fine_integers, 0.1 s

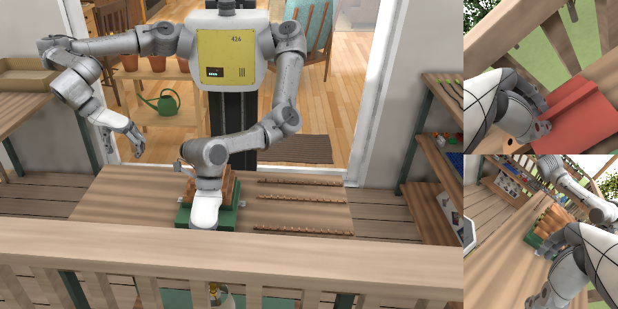R 570 -265 983, 0 0 -100, 2 100 0, 74, tips 11 6 134, 25 96 135, 7 96 136, -12 97 131. L 812 3 872, -10 0 -99, -99 2 10, 9, tips 16 -37 134, 25 -63 135, 6 -63 135, -11 -44 68. Base. Camera 1417 153 1574, -81 -9 -57, -9 100 -3
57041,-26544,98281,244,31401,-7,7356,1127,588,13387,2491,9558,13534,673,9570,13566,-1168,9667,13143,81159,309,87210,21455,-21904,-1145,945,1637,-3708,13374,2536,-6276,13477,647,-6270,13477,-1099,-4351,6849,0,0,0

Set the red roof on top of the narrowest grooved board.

57025,-26537,98295,243,31400,-7,7354,1112,521,13358,2444,9552,13536,668,9627,13565,-1172,9664,13140,81135,307,87738,21456,-21902,-1146,0,1761,-5227,12825,2426,-5518,13255,628,-5539,13174,-1099,-4352,6547,2,6,2
